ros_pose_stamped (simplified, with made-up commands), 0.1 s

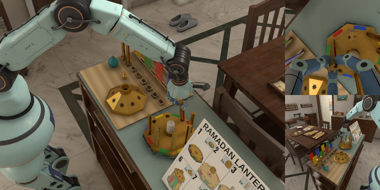R 536 -311 158, 19 5 -98, -93 -32 -20, 10, tips 0 -12 146, 11 7 146, -12 7 146. Base. Camera 29 -915 1052, 33 59 -74, 87 -50 -1
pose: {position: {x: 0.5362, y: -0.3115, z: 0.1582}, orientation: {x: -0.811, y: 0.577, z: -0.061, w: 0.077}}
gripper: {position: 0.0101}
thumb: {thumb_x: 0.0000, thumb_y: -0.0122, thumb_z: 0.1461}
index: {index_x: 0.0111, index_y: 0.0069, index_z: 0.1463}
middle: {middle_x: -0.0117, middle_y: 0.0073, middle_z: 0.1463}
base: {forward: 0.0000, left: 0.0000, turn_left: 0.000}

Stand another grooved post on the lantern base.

pose: {position: {x: 0.5363, y: -0.3113, z: 0.1528}, orientation: {x: -0.814, y: 0.571, z: -0.064, w: 0.086}}
gripper: {position: 0.0000}
thumb: {thumb_x: 0.0000, thumb_y: -0.0046, thumb_z: 0.1423}
index: {index_x: -0.0035, index_y: 0.0015, index_z: 0.1384}
middle: {middle_x: 0.0022, middle_y: 0.0027, middle_z: 0.1392}
base: {forward: -0.0001, left: -0.0002, turn_left: 0.000}
